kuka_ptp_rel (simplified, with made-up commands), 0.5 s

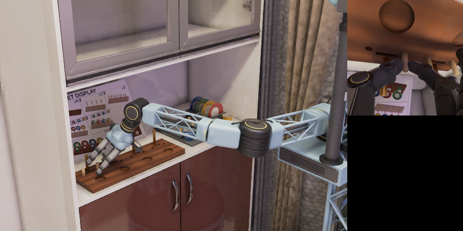R joints -93 87 -95 69 91 65 -85, 606 793 60, 45 24 -86, -34 94 8, 5, tips 0 -15 175, 30 97 176, 0 13 178, -30 95 176. Torso joints 462. Camera -949 1700 970, 72 -58 -37, -63 -77 -1

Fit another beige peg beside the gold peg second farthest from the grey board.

PTP_REL {A1 -0.02, A2 0.21, A3 0.17, A4 -0.02, A5 0.11, A6 -0.22, A7 0.05}
GRIP(0.0)
SET_thumb({thumb_x 0.0, thumb_y -15.8, thumb_z 7.7})
SET_middle({middle_x 0.0, middle_y 23.3, middle_z 13.7})
